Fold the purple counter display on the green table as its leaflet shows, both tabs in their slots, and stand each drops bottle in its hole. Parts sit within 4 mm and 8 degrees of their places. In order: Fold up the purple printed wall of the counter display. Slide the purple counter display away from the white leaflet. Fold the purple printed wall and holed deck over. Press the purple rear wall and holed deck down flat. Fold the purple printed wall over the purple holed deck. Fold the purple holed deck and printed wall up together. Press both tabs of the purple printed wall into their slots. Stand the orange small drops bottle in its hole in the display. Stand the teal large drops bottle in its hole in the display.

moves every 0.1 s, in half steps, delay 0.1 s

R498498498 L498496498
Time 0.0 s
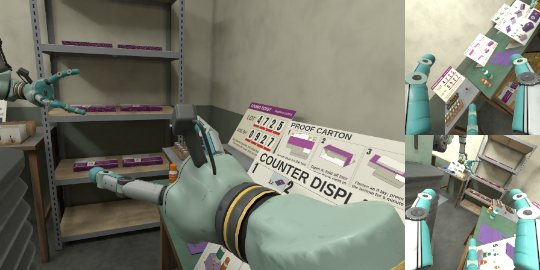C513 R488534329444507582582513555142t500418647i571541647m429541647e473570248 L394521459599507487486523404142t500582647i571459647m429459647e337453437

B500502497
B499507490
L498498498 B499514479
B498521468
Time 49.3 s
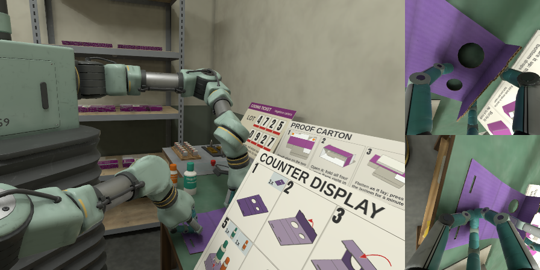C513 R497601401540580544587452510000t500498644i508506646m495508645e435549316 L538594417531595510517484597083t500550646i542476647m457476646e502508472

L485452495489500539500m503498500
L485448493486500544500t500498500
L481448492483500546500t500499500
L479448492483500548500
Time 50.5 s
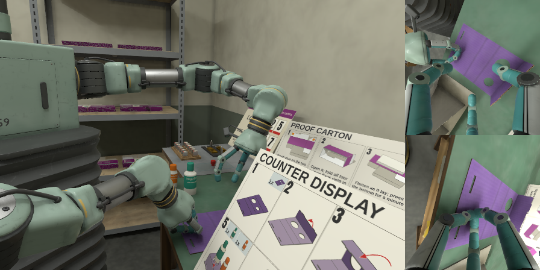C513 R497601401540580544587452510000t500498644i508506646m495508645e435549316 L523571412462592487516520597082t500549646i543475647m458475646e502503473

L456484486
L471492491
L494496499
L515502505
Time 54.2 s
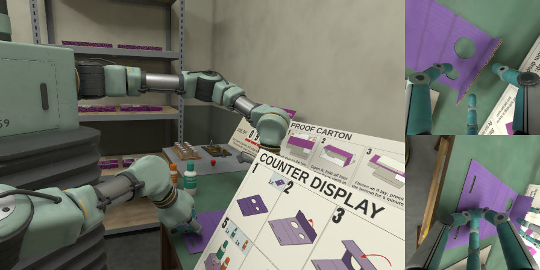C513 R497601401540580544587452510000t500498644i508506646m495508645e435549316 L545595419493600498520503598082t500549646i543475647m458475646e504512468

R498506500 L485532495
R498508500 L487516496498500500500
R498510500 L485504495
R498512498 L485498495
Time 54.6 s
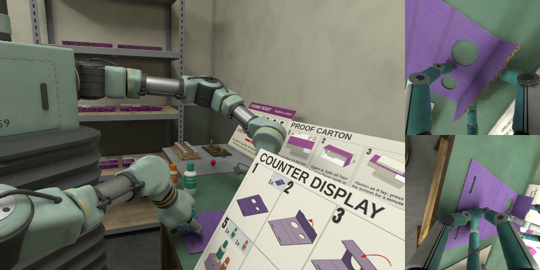C513 R497601401540580544587451510000t500498644i508506646m495508645e435549317 L543601419494600498520503598082t500549646i543475647m458475646e503515469

L485498495
L488496498
L492490499499500508500
L494480499495500515500t500499500
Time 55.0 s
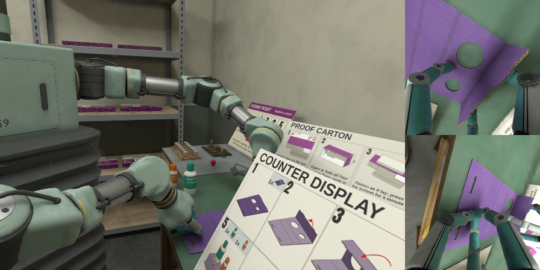C513 R497602401540580544587451510000t500499643i508507646m495508645e435549316 L541601418494600498520504598083t500550646i543475647m457476646e503515469

L494468499493500525500
L494460499491500529500
L491450496490500533500m502499501
L487446496488500532500
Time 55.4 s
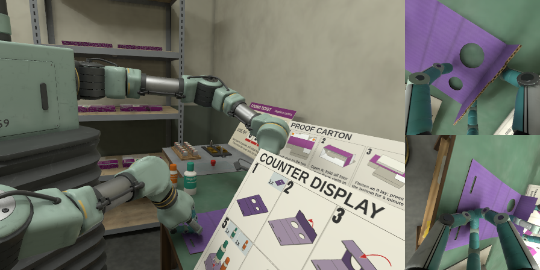C513 R497602401540580544587451510000t500499643i508507646m495508645e435549316 L541597418482598494519509598083t500550646i543475647m456476646e504514468

L481440492488500532500
L474438489490500531500t500498500m503499500
L466440486494500521500
L460446487m504498500
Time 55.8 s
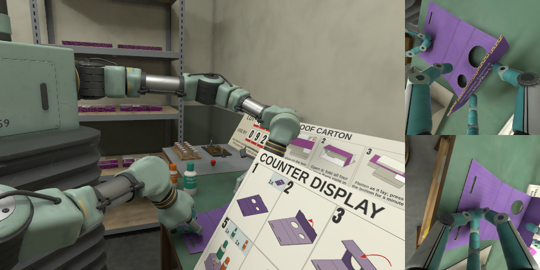C513 R497602401540580544587451510000t500499643i508507646m494508645e435549316 L539587417465593488517519597084t500550646i543475647m455477647e505511465

L465462490t500496500i496503500m506500500
Lt500492499i490506499m511503499
Lt500488499i486508498m516506498
Lt500489499i491505499m514505499
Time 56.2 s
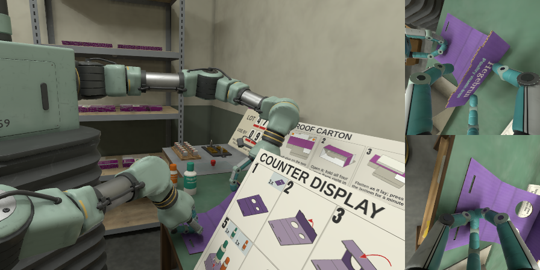C513 R497602401540580544587451510000t500499643i508507646m494508645e435549316 L535580416462592486516521596081t500550647i539477646m455477647e504508467

L489502496t500491499i497502499m511504499
Lt500497500i505497501m506500500
Lt500499500i507496501m504499500
L487500496t500495499i502499499m506501500
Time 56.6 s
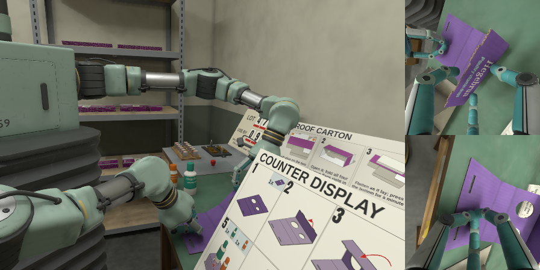C513 R497602401540580544587451510000t500499643i508507646m494508645e435549316 L535580416462592487516521596069t500546646i532482645m459479646e504508467

L477490494i500500499m506500500
L465478490t500501500i505497501m501497501
L454468485
L446464482
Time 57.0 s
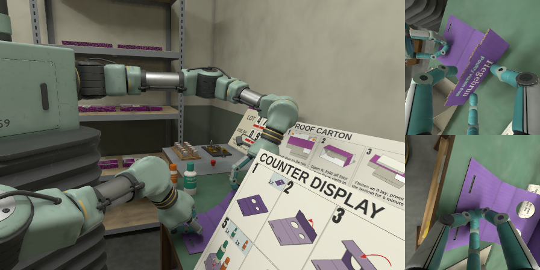C513 R497602401540580544587451510000t500499643i508507646m494508645e435549316 L533578415462591486516521596072t500546646i535480645m459479646e504507469

L442464481t500495499i497502498m505499500
L440466481t500501500i501499500m500497500
L440470481
L440476481e496486509
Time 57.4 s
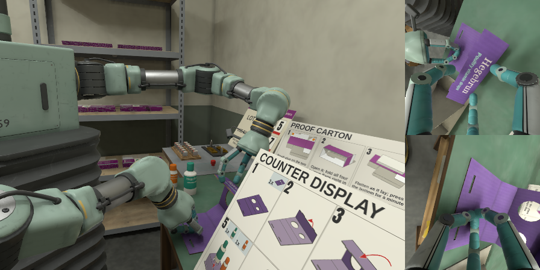C513 R497602401540580544587451510000t500499643i508507646m494509645e434549316 L524572412461591487516521596074t500545646i538478646m459479646e502504473

L448484482i502499500e497490508
Re497510508 L462490487500500502500
L487498496t500501500i502499500m500496501
L511504504
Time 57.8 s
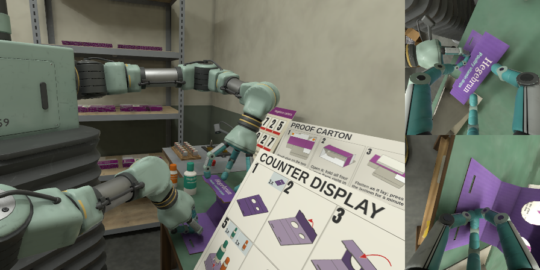C513 R497602401540580544587451510000t500499643i508507646m494509645e434549317 L516569410461591487516521597079t500548646i541476646m458478646e501502476

L542508514m499496501
L565512520m499496501
R498506498 L579514527m499496501
R498502498 L582514527501502496500m499496500
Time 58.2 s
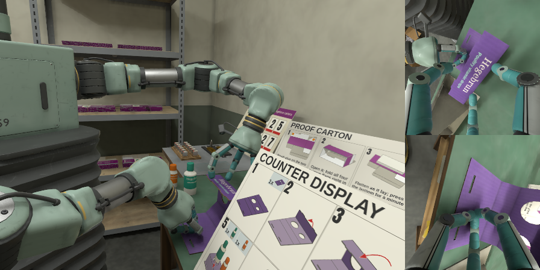C513 R497602401540580544587451510000t500499643i508507646m494509645e434550317 L521570411460591486515521597081t500548646i542475647m458477647e502502474

L579510527499510494500m500497500
L571506525496520489500m500500499
L555504520488544486500m501502499
L538500513479564484500m500502500
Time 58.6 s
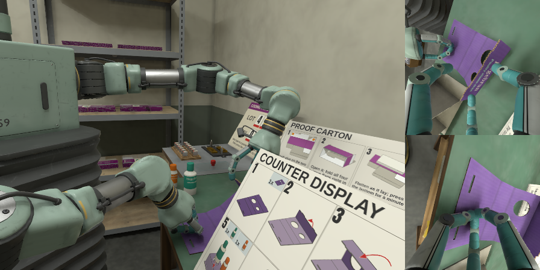C513 R497602401540580544587452510000t500498644i508507646m494508645e434550317 L535573416462592487521522595082t500548646i542475647m457473647e504503467

R496504499 L525500509473582481500
L517498507471588480500m500501500
L515498507471590480500
L513498506473586483500
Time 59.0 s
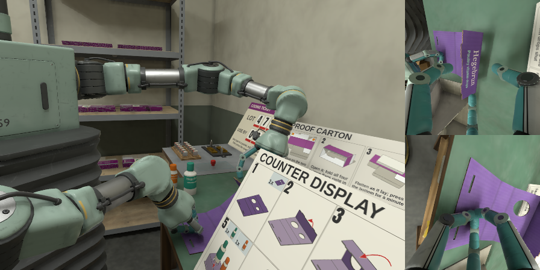C513 R497602401540580544587451510000t500498644i508507646m494508645e434550317 L542573418467594490561530573082t500548646i542475647m457475647e505503464

L511498504478570486500
L506498501484550489500
L502498500491526494500
hold
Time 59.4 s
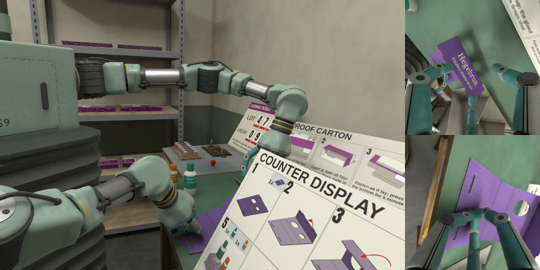C513 R497602401540580544587451510000t500498644i508507646m494508645e434550317 L544573419471595490589531532081t500548646i542475647m458476646e505502465

hold
hold
Lt500489500i492505500m508505500
Lt500484503i489506502m511506502
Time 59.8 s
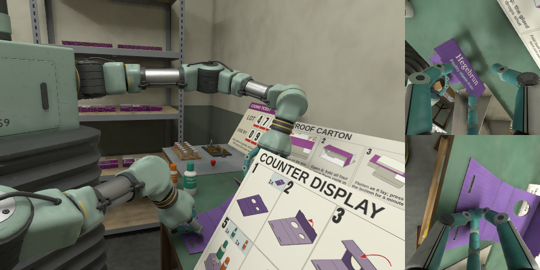C513 R497602401540580544587451510000t500498644i508507646m494508645e434550317 L545573419471595490590531530081t500548646i542476647m458476646e505503465

Lt500487504i489506502m511506502
Lt500486503i489507502m511506502
Lt500482499i487508500m512507500
Lt500479497i486508499m513508499
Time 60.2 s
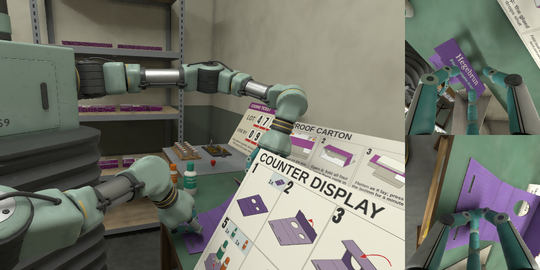C513 R497602401540580544587451510000t500498644i508507646m494508645e434550317 L545573419471595490590531530048t500529650i529483649m471483649e505503465

Lt500478495i485508497m514508498
Lt500486496i485508496m514508497
Li486508495m514508496
Li487508495m514508495
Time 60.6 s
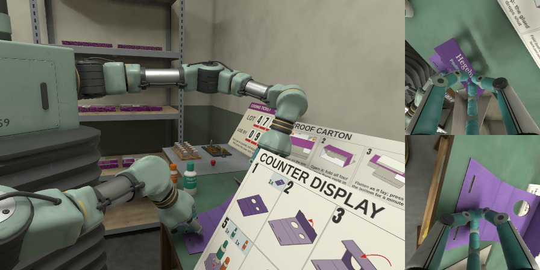C513 R497602401540580544587451510000t500498644i508507646m494508645e434550317 L545573419471595490590531530003t500505645i510494645m489494646e505503465

Lm510506496
hold
hold
R496490497 L496504499
R492478497500498502500 L496512499
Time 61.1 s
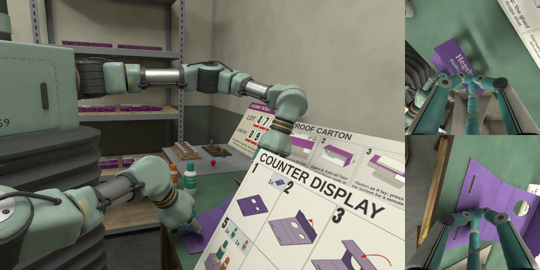C513 R497602401540580544587451510000t500498644i508507646m494508645e434550317 L545574419471595490590531530000t500507646i507496645m493497645e505503465

R477476492 L496528499
R464482487500498500500 L494538499
R466498488 L488542498
R479508492 L484534497
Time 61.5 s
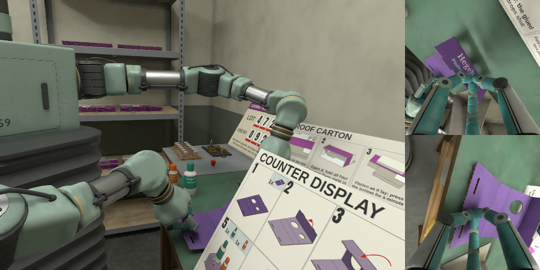C513 R493599400539581544587452511000t500497645i508506646m494507645e434548314 L545579419471595490590531530000t500507646i507496645m493497645e505505464

R490516498 L484522497
R496520501 L488512498
L487506496
R498506500 L485504495
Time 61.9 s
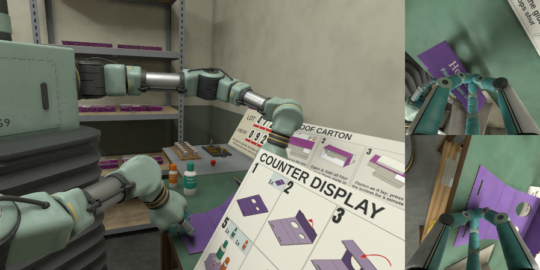C513 R492601399539581544587452511000t500498644i508506646m494508645e433549313 L543583419471595490590531530000t500507646i507496645m493497645e505508465

L485498495
L485492495
L479484494
L471476491
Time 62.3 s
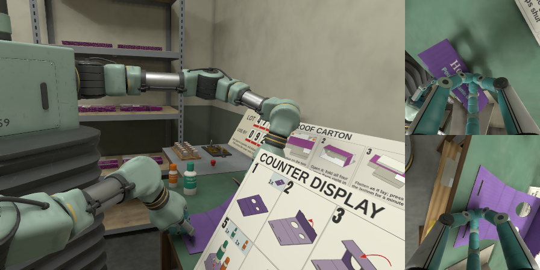C513 R492602399539581545587452511000t500498644i508506646m494508645e432550313 L540583418471595490590531530000t500508646i507497645m493498645e504507467

L456464486
L439454479
L423450474
L416454472
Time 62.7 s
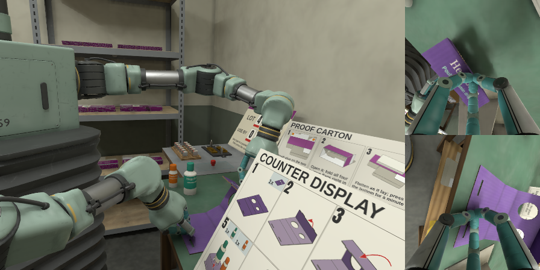C513 R492602399539581545587452511000t500498644i508506646m494508645e432550313 L534577415471595490590530531000t500508646i507498645m493498645e503505470

L412464472
L412472470
L414484472e496494509
L421492473e497494508
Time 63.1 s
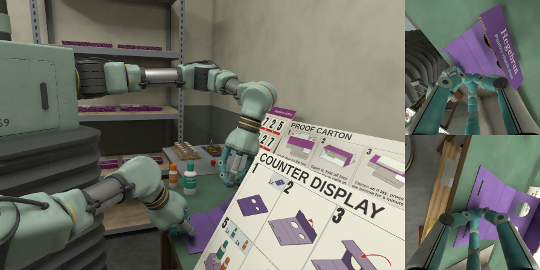C513 R492602399539580545587452511000t500498644i508506646m494508645e432550313 L519571410471595490590530530000t500508646i507497645m493497645e501502476

L446496482
hold
hold
L498496500
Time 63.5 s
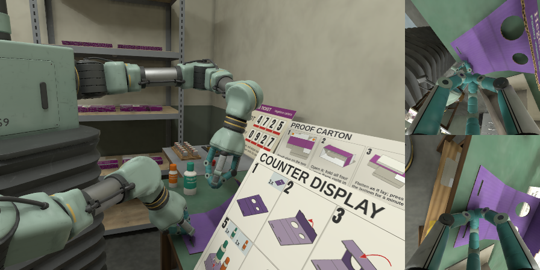C513 R492602399539580545587452511000t500498644i508506646m494508645e432550313 L510571408471595490590530530000t500508646i507497645m493497645e500501477

hold
L500496500
L511498504500500502500
L528498511499500504500
L559498521499500508500
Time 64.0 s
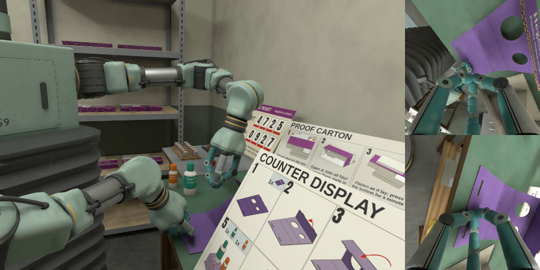C513 R492602399539580545587452511000t500498644i508506646m494508645e432550313 L511571408471595490590531530000t500508646i507497645m493497645e500501477

L588498530496500509500
L607500536496500511500
L611506539496500513500
L599518534496500513500
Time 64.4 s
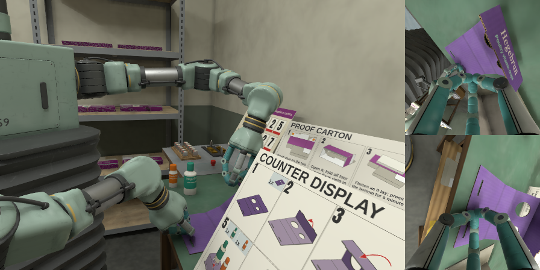C513 R492602399539580544587452511000t500498644i508506646m494508645e432550313 L524571413465593488588537530000t500508646i507497645m493497645e502501474

L586528530496500511500
L571538525496500509500
L555546520496500509500
L538552515497500508500
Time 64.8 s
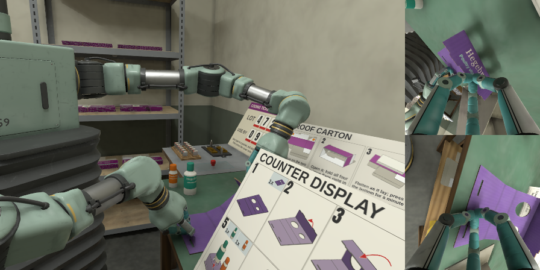C513 R492602399539581545587452511000t500498644i508506646m494508645e432550313 L541575418457589486585545529000t500508646i507497645m493497645e506506460

L517552505497500506500
L502544502499500504500
L490530498
L484516497500500500500
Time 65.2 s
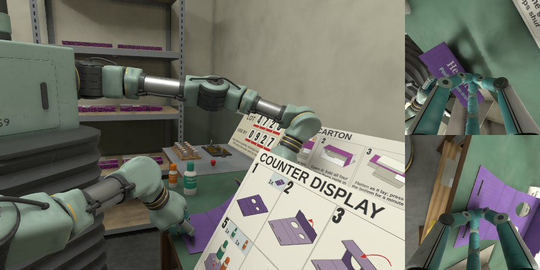C513 R492602399539580545587452511000t500498644i508506646m494508645e432550313 L546585420453587484582550528000t500508646i507497645m493497645e507515447

L483506495
L482500497
L477486494503500496500
L469470490503500492500
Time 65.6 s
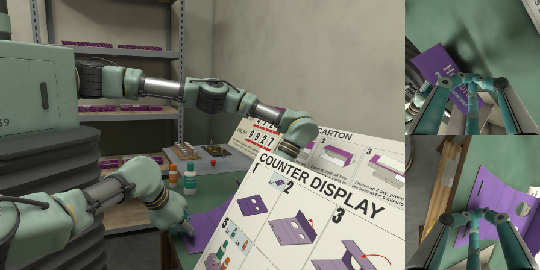C513 R492602399539580544587452511000t500498644i508506646m494508645e432550313 L544587419453587484582550528000t500508646i507497645m493497645e507516449

L458454486505500485500
L448448484506500481500
L435446480509500475500
L425448476510500469500
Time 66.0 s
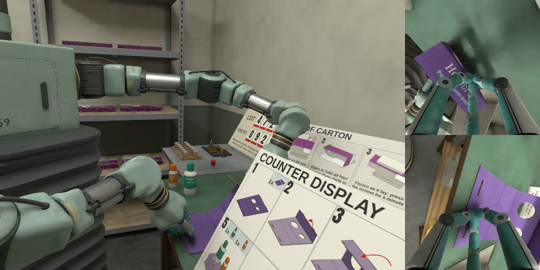C513 R492602399539581545587452511000t500498644i508506646m494508645e432550313 L539581417459590486586543529000t500508646i507497645m493497645e505508463

L416454470512500466500
L412462470511500463500
L412472470513500464500
L414482470513500464500
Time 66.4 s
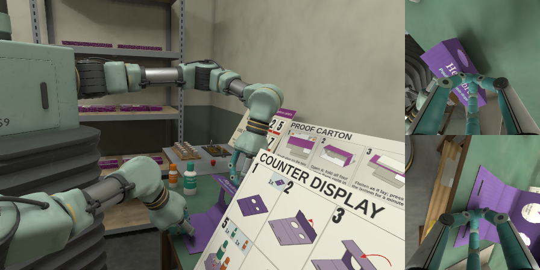C513 R492602399539581544587452511000t500498644i508506646m494508645e432550313 L526573413479597493592523531000t500508646i507497645m493498645e501501475

L433490478511500472500
L460496487
hold
L494500499500500500500
